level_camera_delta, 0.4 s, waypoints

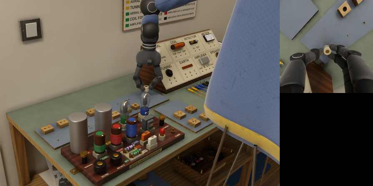R 57 609 1304, 0 100 -1, -100 0 3, 13, tips 0 -19 175, 15 18 178, -15 15 178. Base. Camera 670, 2 44 90, 100 -4 0

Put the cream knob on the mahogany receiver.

R535431378499500501488t500533481i500470486m500471486 B500500500
